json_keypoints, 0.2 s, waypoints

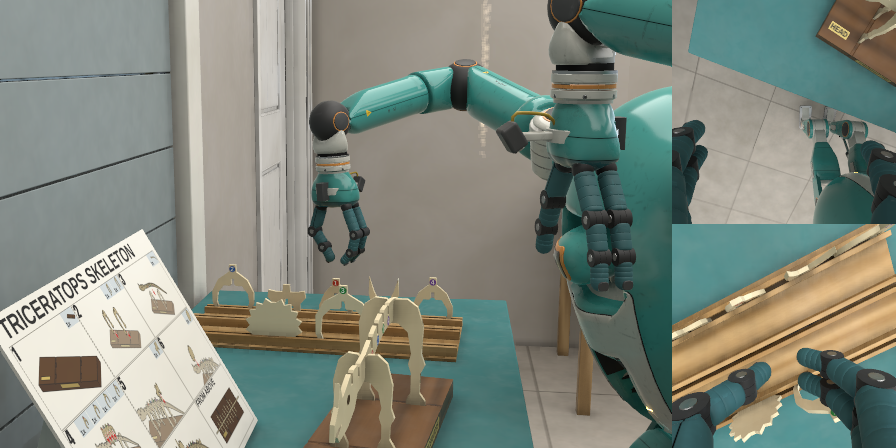R 409 -432 145, -6 3 -100, -71 70 7, 21, tips 0 -20 145, 12 19 146, -12 19 146. L 312 297 299, -1 -1 -100, 0 -100 1, 126, tips 0 75 145, 12 -74 147, -12 -74 147. Base. Camera 689 1082 485, -18 -97 -18, -98 18 0
{"right": {"points": [416.7, -435.9, 265.2, 424.1, -446.5, 144.1, 394.5, -417.6, 146.8], "thumb": [0.0, -19.6, 144.9], "index": [11.5, 18.8, 146.1], "middle": [-11.5, 19.2, 146.5]}, "left": {"points": [312.7, 298.1, 419.1, 312.0, 224.0, 299.8, 311.9, 370.1, 298.4], "thumb": [0.0, 75.1, 145.4], "index": [11.5, -74.1, 146.5], "middle": [-11.5, -74.1, 146.5]}, "base": [0.0, 0.0, 0.000]}

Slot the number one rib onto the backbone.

{"right": {"points": [411.7, -503.5, 236.2, 418.4, -515.2, 115.2, 389.9, -485.3, 117.8], "thumb": [0.0, -19.2, 145.1], "index": [11.5, 18.1, 146.1], "middle": [-11.5, 19.3, 146.4]}, "left": {"points": [312.0, 297.1, 419.0, 312.0, 224.0, 299.1, 312.0, 370.1, 299.0]}, "base": [-0.4, 0.4, 0.000]}
